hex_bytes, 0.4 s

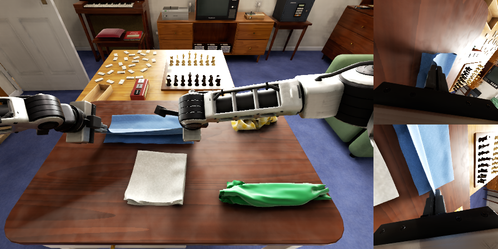R 13 414 390, 0 84 55, 0 -55 84, 2. L -279 414 383, 11 83 55, -4 -54 84, 2. Base. Head 0 46. Camera 1276, 0 72 70, 100 0 0

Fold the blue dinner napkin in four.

8017068CF7B6804802F798216F88D87B27FE806F69800800800800800
